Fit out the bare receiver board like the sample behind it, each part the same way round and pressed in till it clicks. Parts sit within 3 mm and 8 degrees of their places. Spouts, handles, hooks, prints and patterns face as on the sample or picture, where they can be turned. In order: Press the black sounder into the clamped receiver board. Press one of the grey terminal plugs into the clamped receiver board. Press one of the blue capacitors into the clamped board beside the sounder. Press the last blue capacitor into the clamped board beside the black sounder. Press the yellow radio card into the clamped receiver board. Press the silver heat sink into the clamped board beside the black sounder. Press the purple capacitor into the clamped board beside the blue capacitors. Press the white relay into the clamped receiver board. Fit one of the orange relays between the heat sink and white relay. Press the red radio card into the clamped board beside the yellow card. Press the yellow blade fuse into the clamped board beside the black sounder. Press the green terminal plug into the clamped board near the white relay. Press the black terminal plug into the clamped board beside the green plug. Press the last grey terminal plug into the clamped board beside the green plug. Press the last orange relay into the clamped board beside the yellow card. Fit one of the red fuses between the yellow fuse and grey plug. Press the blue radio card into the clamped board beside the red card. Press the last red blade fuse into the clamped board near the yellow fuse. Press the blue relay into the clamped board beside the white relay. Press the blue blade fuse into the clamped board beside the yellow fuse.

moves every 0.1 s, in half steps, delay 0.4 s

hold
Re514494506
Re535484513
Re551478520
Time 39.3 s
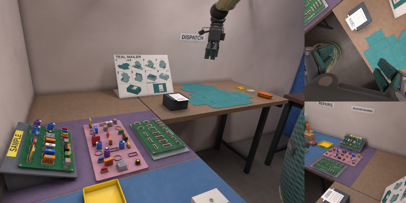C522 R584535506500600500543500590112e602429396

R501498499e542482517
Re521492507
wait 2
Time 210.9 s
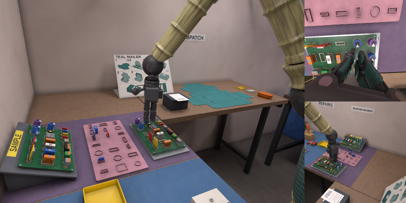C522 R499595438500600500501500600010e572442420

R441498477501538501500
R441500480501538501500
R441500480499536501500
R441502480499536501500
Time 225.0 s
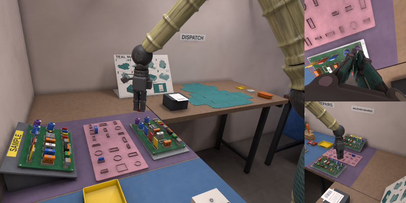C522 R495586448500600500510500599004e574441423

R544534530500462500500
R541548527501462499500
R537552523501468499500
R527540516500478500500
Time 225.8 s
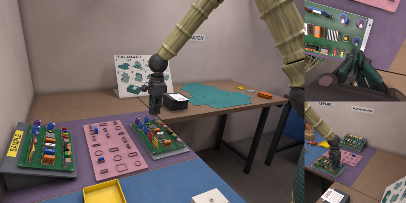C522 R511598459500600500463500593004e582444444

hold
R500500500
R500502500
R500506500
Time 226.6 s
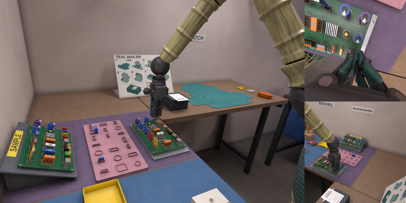C522 R511600459500600500460500592004e582445445

R500516500
R500518500
R500520500
R500524500
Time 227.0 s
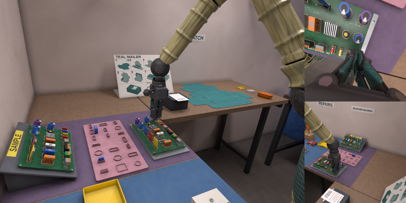C522 R512601459500600500460500592004e581445445

R500528500
R500532500
R501536501
R500540503
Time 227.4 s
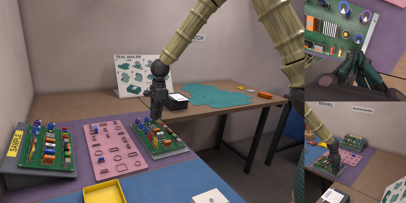C522 R512602459499600500460499592004e580446445

R499502501
hold
hold
hold
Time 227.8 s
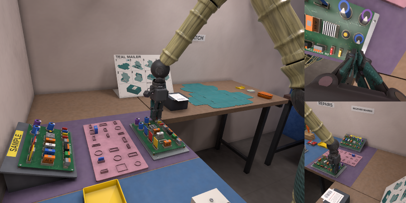C522 R512603459499600500460499592004e579447446

hold
hold
R500500500500500500500
hold
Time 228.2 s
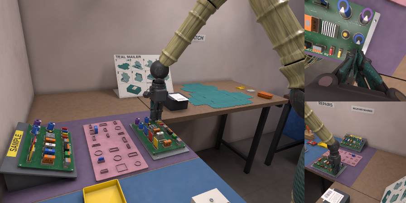C522 R511603459500600500460500592004e580447446

hold
hold
hold
hold
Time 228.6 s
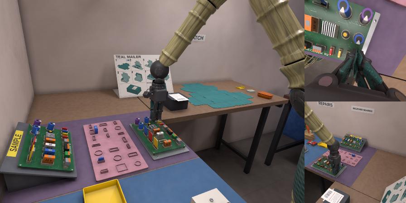C522 R511603459500600500460500592004e579447446

hold
hold
R500500500500500500518
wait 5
R500498497
R501488499
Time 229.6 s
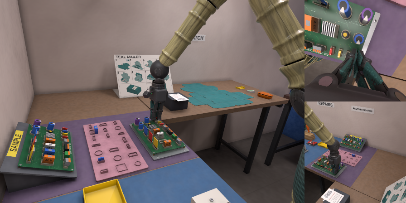C522 R511604459500600500460500592019e580447446

R500474500501500501500
R490462496501494501500
R477458488501484499500
R461466483501474499500
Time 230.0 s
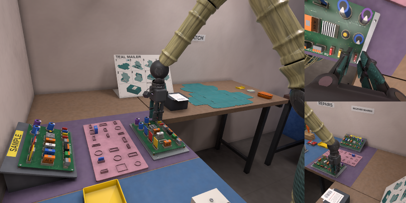C522 R511603459500600500460501592024e580446446

R448476478500466500500
R445488475500464500500
R444494477500464500500
R442498475500462500500
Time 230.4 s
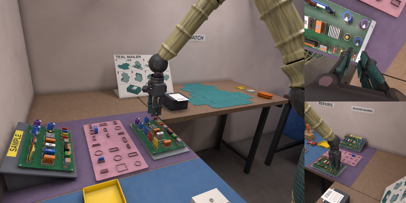C522 R507595457500600501450500587024e583444445

R442500475500462500500
R444504474500462500500
R444506474499464501500
R444506474499462501500
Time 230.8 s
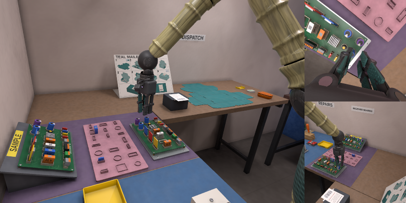C522 R494593452500600500428500570024e578448448

R444506477500462503500
R444506477501464501500
R444508474500464500500
R444508474500462500500
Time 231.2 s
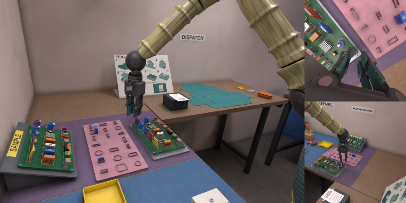C522 R482594447501600500411500547024e571455451

R444508477499462501500
R444506477499462501500
R444508474501464501500
R444508474501464501500
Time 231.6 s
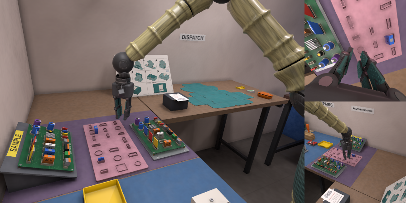C522 R468596441501600500401501516024e563463452

R444506474500462500500
R445506475499462501500
R447506477500464503500
R456506481501472501500
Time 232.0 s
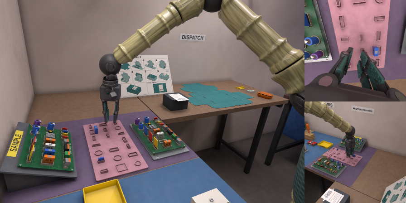C522 R457598436500600501400500492024e555471452

R472504486500482500500
R485502493499490501500
R496500499
hold
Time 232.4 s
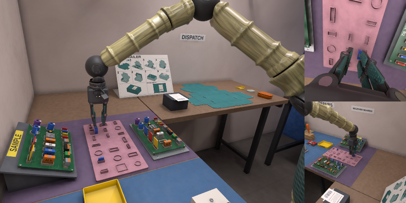C522 R446599432500600501406501467024e548479450

hold
hold
hold
R503510500
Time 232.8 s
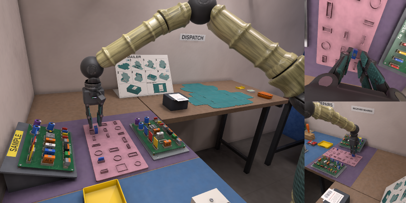C522 R444600431500600500407500462024e546480450

R506520500
R503528500
R501528499
R501522499
